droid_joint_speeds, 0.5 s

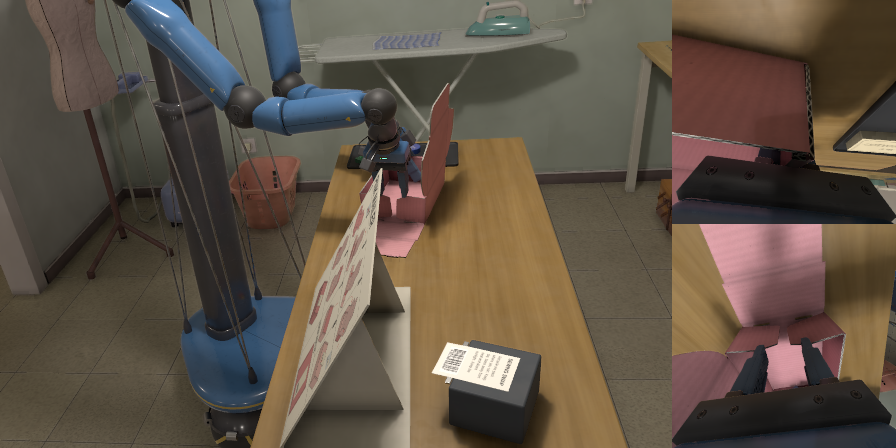R joints -19 34 64 13 -97 -88, 589 12 84, -5 21 -98, -95 -32 -2, 47. L joints -6 -3 101 -15 -69 28, 523 219 24, 50 18 -85, -34 94 0, 13. Torso joints 769. Base. Camera 1402 -1095 749, -59 65 -48, 77 63 -10

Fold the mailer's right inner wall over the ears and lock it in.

[0.01, -0.39, 0.81, -0.08, -0.20, 1.18, 0.92, 0.12, -0.01, 0.01, 0.30, 0.10, -0.56, 0.89, 0.003, 0.000, 0.000, 0.000]
